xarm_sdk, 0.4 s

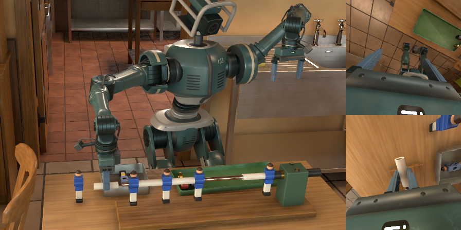R 521 -560 140, 1 0 -100, -97 23 -1, 20. L 345 234 372, 0 0 -100, 0 -100 0, 110. Base. Camera 1870 -972 984, -83 39 -39, 41 91 5
right.set_servo_cartesian([520.8, -559.6, 139.7, -179.5, 0.1, -103.3])
right.set_gripper_position(157)
left.set_servo_cartesian([345.1, 233.9, 371.7, -180.0, -0.1, 0.1])
left.set_gripper_position(850)
base.move(0.0, 0.0, 0.0)

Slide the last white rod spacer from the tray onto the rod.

right.set_servo_cartesian([523.1, -549.4, 139.6, -179.5, 0.1, -103.2])
right.set_gripper_position(3)
left.set_servo_cartesian([345.0, 234.0, 371.7, -180.0, 0.0, 0.1])
base.move(0.0, -0.1, 0.0)
